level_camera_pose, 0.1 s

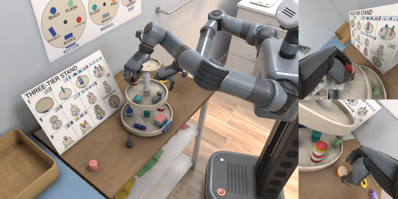R 75 899 1066, 0 100 0, -98 0 21, 49, tips 17 14 124, 26 79 125, 6 80 124, -13 40 67. L -70 750 950, -1 100 0, 70 0 71, 27, tips 17 -24 123, 25 -66 125, 6 -68 124, -13 -42 57. Base. Camera 970, 0 68 74, 100 0 0
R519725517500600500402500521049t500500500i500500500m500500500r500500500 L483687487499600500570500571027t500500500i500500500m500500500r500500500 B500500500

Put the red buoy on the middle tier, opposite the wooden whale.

R519725516500600500402500521049 L484692489500600500567500574012t501489498i499506499m500503499r500501501
